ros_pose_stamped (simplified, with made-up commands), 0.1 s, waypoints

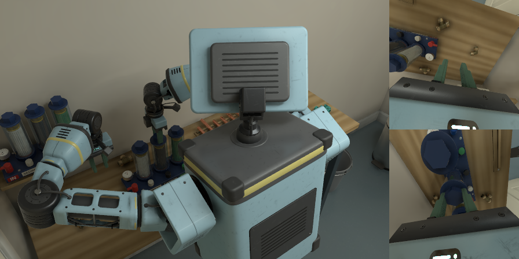R 472 66 214, 0 0 -100, -99 10 0, 36. L 404 329 264, 0 1 -100, 0 100 1, 30. Base. Camera -500 500 1190, 63 -40 -67, -55 -84 -2
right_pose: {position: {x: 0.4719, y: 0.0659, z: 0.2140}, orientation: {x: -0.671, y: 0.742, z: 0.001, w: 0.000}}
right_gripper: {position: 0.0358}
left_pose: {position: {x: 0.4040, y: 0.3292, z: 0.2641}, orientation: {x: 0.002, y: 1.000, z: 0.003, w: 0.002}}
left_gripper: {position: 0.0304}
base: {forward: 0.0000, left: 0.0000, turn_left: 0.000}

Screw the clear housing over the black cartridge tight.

right_pose: {position: {x: 0.4723, y: 0.0673, z: 0.2171}, orientation: {x: -0.670, y: 0.742, z: 0.004, w: 0.006}}
right_gripper: {position: 0.0289}
left_pose: {position: {x: 0.4042, y: 0.3289, z: 0.2640}, orientation: {x: 0.002, y: 1.000, z: 0.004, w: 0.003}}
base: {forward: 0.0000, left: -0.0004, turn_left: 0.000}
